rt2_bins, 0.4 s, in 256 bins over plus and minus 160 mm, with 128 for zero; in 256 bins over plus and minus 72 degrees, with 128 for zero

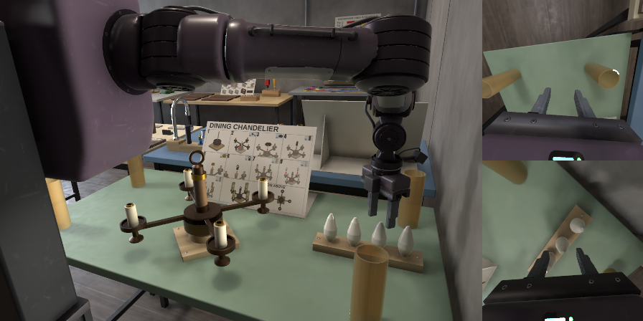R 411 -540 898, 0 -1 -100, -78 -62 1, 53. L 510 404 1019, 0 0 -100, 96 -26 0, 46. Base. Camera -360 -500 1308, 87 36 -33, 37 -93 -5

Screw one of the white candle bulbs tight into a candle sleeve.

0 129 128 88 128 127 128 132 128 128 128 128 128 128 148 128 128 128
